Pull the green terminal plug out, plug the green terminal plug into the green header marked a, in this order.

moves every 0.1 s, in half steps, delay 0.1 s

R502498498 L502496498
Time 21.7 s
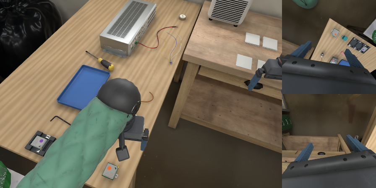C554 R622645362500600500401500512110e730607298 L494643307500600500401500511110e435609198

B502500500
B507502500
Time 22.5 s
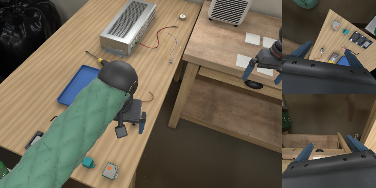C554 R621646377500600500401500512110e729608310 L493643322500600500401500512110e433609211

B539510499
B540510499
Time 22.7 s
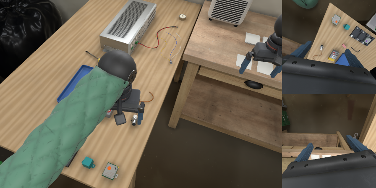C554 R620645383500600500401500512110e728607318 L492642328500600500401500512110e432609219

L503496495 B541510499
B538509499
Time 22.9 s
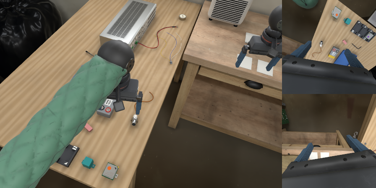C554 R619645394500600500401500512110e727607327 L491642339500600500401500512110e431609228

B534509500
B530508500
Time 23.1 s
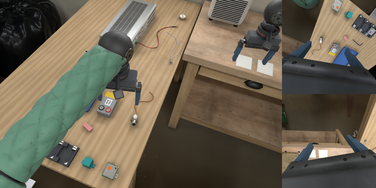C554 R618646402500600499401500512110e726607335 L490643348500600500401500512110e430609236

B526506499
B519504499
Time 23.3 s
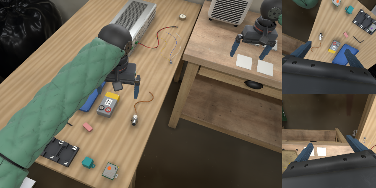C554 R617645408500600500401500512110e725607342 L489642353500600500401500512110e429609243

B514503500
B506502500
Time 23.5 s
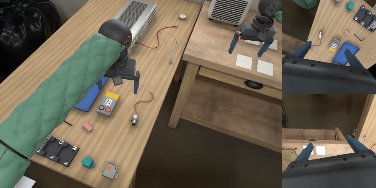C554 R617645412500600500401500512110e725607346 L489643358500600500401500512110e429609247

hold
hold
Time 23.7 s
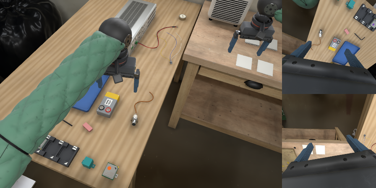C554 R617645413500600500401500512110e725607348 L489642359500600500401500512110e429609249

hold
hold
